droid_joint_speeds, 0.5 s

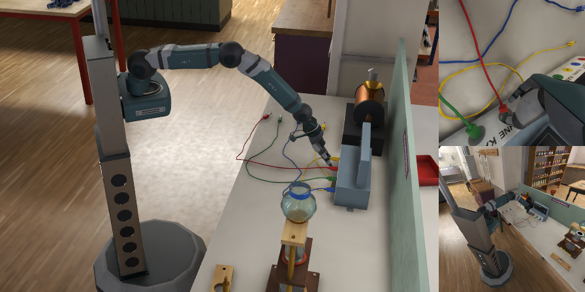R joints 24 75 61 12 -105, 709 -336 836, 26 -76 -59, 45 64 -62, 15, tips 15 26 124, 16 69 125, 7 43 69. Torso joints 732. Base. Camera -157 -1756 1970, 24 81 -54, 96 -29 -2

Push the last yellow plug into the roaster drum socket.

[0.04, -0.23, 0.31, -0.12, 0.62, 0.83, 0.000, 0.000, 0.000, -0.002, -0.001, 0.000, 0.000, 0.003, 0.005, 0.000, 0.000, 0.000, 0.000]
